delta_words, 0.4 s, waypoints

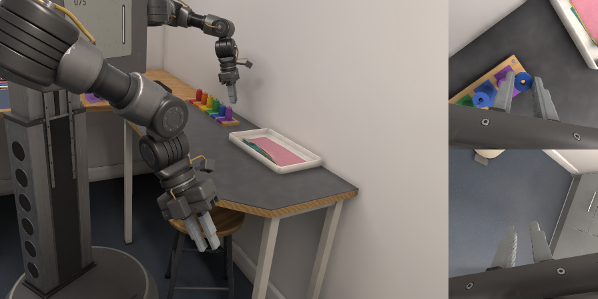R 15 472 623, 48 85 -22, 77 -53 -35, 21. L 83 445 1570, 25 96 -9, -30 -1 -95, 25. Base. Camera 563, 4 40 92, 100 -10 0

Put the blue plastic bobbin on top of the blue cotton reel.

R right 0 tipaway 0 L left 32 down 2 away 60 cw 1 close 10 B500500500
